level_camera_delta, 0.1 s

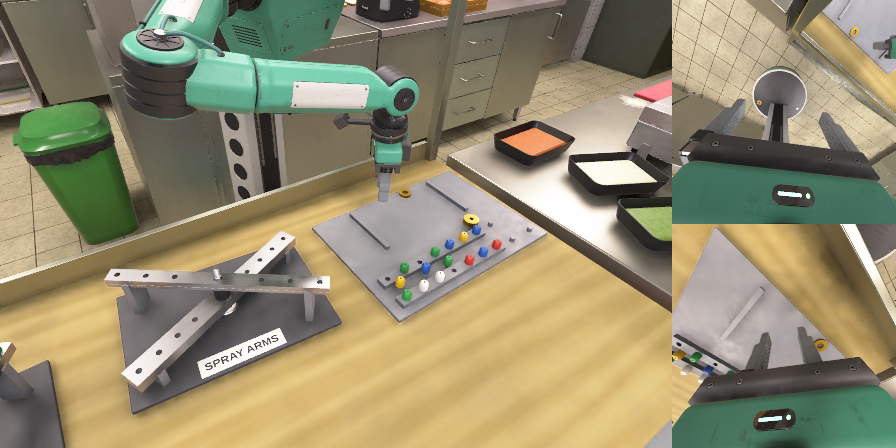R 102 483 683, 0 100 0, 4 0 100, 40. L 142 197 1020, 0 100 -1, -56 0 -83, 110. Base. Camera 549, 1 65 76, 100 -1 0

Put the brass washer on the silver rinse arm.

R533512533500500500500 L500500500500500500500 B500500500
